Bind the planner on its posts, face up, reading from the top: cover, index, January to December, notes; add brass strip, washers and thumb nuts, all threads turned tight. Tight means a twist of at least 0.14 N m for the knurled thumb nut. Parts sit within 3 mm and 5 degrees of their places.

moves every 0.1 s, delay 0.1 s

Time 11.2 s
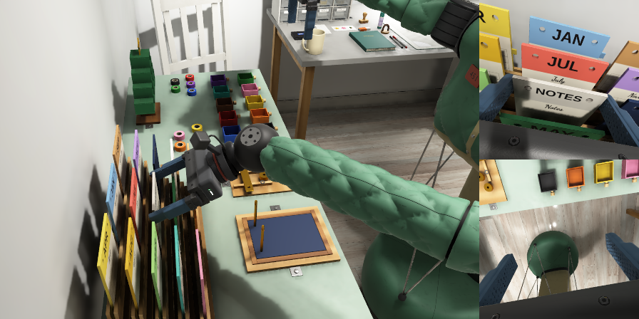C538 R541593508500600500476500597110e562575626 L460628387410542486485500599104e614596323

L501486500
L501479500
L501474500
L501466500
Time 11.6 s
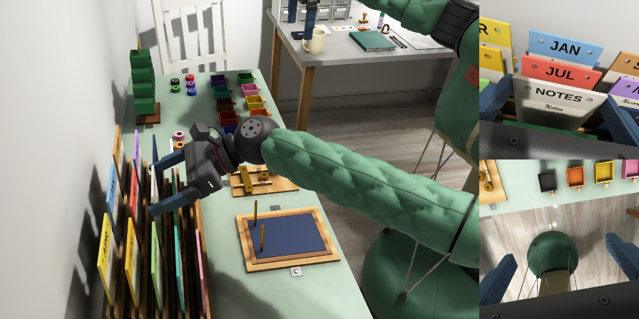C538 R541593508500600500476500597110e562575626 L460622387410542486485500599104e614594323

L501461500
L501453500
L501447500
L502445500
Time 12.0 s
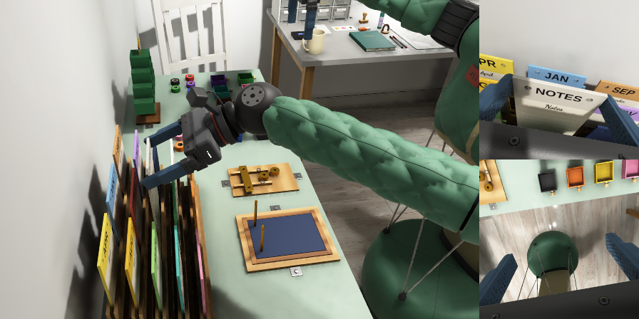C538 R541593508500600500476500597110e562575626 L460605387410542486485500599104e615587324

L503445500500499499500e495473509
L506453501501500493500
L511463502502500487500
L514479503503500484500
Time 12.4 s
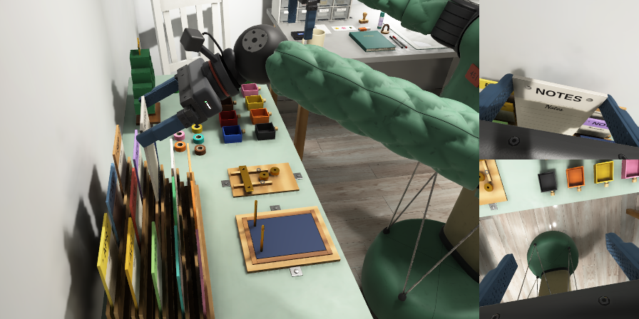C538 R541593508500600500476500597110e562574626 L462584387414549486484500599104e615574326

L515489503504500482500
L516494503504500481500
L517495503503500481500
L517495503503500481500
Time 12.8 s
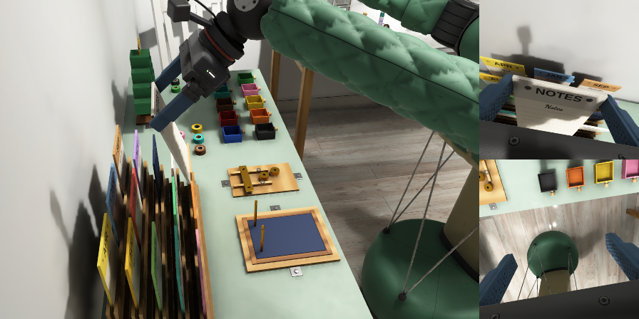C538 R541593508500600500476500597110e562574626 L468580389430570489484500599104e614566330

L517494503503500481500
L518497503503500481500
L519500503503499481500
L521508503503499482500
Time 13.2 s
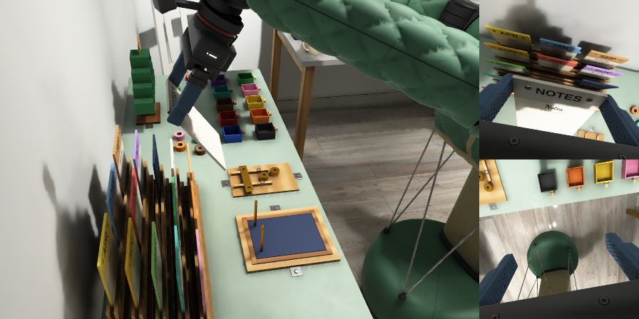C538 R541593508500600500476500597110e562574626 L475579390452588492484500599104e611561334

L523517504503500482500
L526530504504500481500
L528539504504500482500
L529546504503500482500e492520500
